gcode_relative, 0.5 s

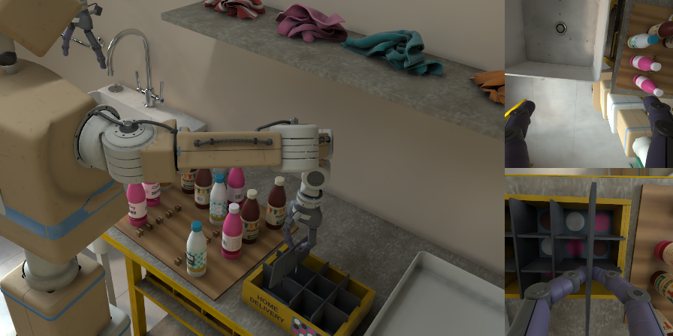R 355 -502 174, -10 5 -99, 18 98 3, 0, tips 0 -7 145, 0 8 146. L 454 279 454, 0 0 -100, 0 -100 0, 126, tips 0 75 146, 0 -74 147. Base. Camera -509 -780 1051, 73 36 -58, 48 -87 7

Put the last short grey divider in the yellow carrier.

T1 G91 G1 X5.6 Y-1.1 Z-22.2 A0.0 B-0.1 C0.0 S0.4
